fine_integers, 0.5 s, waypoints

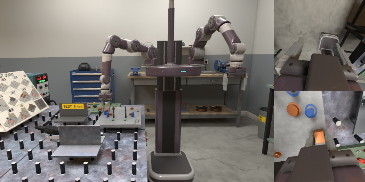R 277 -515 84, 1 -1 -100, 0 -100 1, 32. L 510 283 279, 0 0 -100, 0 -100 0, 94. Base. Camera 1580 -249 481, -98 -3 -19, -3 100 -2
27664,-51516,8425,31286,16,157,3247,50994,28283,27895,-31411,1,35,9400,0,0,0

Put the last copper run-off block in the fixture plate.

27637,-51473,9889,31294,8,139,3961,50970,28293,27899,-31429,0,29,9400,-1,0,0
